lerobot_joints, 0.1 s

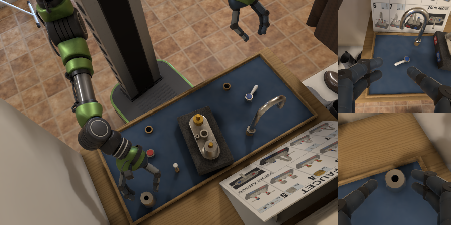R joints 22 4 81 50 -54 57, 614 -371 78, 60 -28 -75, -42 -91 0, 54, tips 0 -36 145, 12 35 147, -12 34 147. L joints 20 -15 118 -120 91 -137, 491 203 210, 73 -21 -65, -28 -96 0, 39, tips 0 28 145, 12 -27 147, -12 -27 147. Torso joints 804. Base. Camera 833 -324 914, -40 19 -90, 63 76 -12
{"right_j1.pos": 22.4, "right_j2.pos": 3.6, "right_j3.pos": 81.2, "right_j4.pos": 50.1, "right_j5.pos": -54.1, "right_j6.pos": 57.3, "right_grip.pos": 43, "right_thumb_x.pos": 0.0, "right_thumb_y.pos": -36.2, "right_thumb_z.pos": 145.1, "right_index_x.pos": 11.5, "right_index_y.pos": 34.6, "right_index_z.pos": 146.7, "right_middle_x.pos": -11.5, "right_middle_y.pos": 34.5, "right_middle_z.pos": 146.6, "left_j1.pos": 20.1, "left_j2.pos": -14.8, "left_j3.pos": 118.1, "left_j4.pos": -120.3, "left_j5.pos": 91.3, "left_j6.pos": -137.0, "left_grip.pos": 31, "left_thumb_x.pos": 0.0, "left_thumb_y.pos": 28.4, "left_thumb_z.pos": 145.2, "left_index_x.pos": 11.5, "left_index_y.pos": -27.1, "left_index_z.pos": 146.7, "left_middle_x.pos": -11.5, "left_middle_y.pos": -27.4, "left_middle_z.pos": 146.7, "t1.pos": 803.7, "forward.pos": 0.0, "left.pos": 0.0, "turn_left.pos": 0.0}

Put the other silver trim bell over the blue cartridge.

{"right_j1.pos": 22.4, "right_j2.pos": 4.3, "right_j3.pos": 79.0, "right_j4.pos": 50.8, "right_j5.pos": -53.1, "right_j6.pos": 56.0, "right_grip.pos": 43, "right_thumb_x.pos": 0.0, "right_thumb_y.pos": -36.4, "right_thumb_z.pos": 145.1, "right_index_x.pos": 11.5, "right_index_y.pos": 35.4, "right_index_z.pos": 146.8, "right_middle_x.pos": -11.5, "right_middle_y.pos": 34.8, "right_middle_z.pos": 146.7, "left_j1.pos": 20.1, "left_j2.pos": -14.8, "left_j3.pos": 118.0, "left_j4.pos": -120.3, "left_j5.pos": 91.3, "left_j6.pos": -137.0, "left_grip.pos": 30, "left_thumb_x.pos": 0.0, "left_thumb_y.pos": 28.0, "left_thumb_z.pos": 145.2, "left_index_x.pos": 11.5, "left_index_y.pos": -27.5, "left_index_z.pos": 146.9, "left_middle_x.pos": -11.5, "left_middle_y.pos": -27.2, "left_middle_z.pos": 146.7, "t1.pos": 803.7, "forward.pos": 0.0, "left.pos": 0.0, "turn_left.pos": 0.0}
